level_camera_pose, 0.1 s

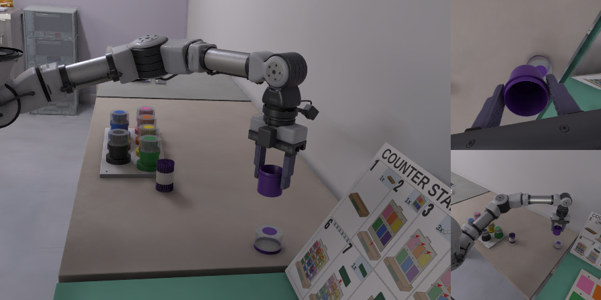R 130 400 905, 0 100 -1, 74 -1 -68, 57. Base. Camera 544, 3 36 93, 100 -8 0
R533600476500600499574499432057 B500500500

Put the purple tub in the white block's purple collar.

R522600487500600499573500432056
